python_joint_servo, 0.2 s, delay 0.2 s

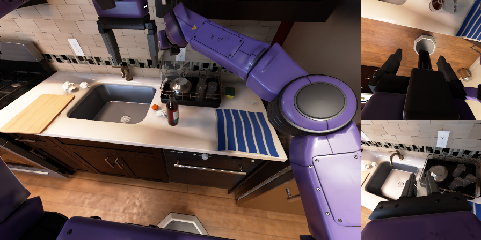R joints 121 -7 73 46 81 56 22, 702 129 1296, 76 34 -55, 41 -91 0, 26. L joints 151 28 60 75 12 -138 93, 460 168 1351, 0 0 -100, 0 -100 0, 94. Torso joints 792. Camera 128 10 1505, 65 8 -75, 12 -99 0
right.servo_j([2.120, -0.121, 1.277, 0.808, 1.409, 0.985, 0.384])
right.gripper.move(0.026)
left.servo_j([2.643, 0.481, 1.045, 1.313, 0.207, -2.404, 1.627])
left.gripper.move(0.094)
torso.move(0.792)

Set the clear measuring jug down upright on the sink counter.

right.servo_j([2.230, -0.068, 1.193, 0.860, 1.449, 1.351, 0.371])
right.gripper.move(0.000)
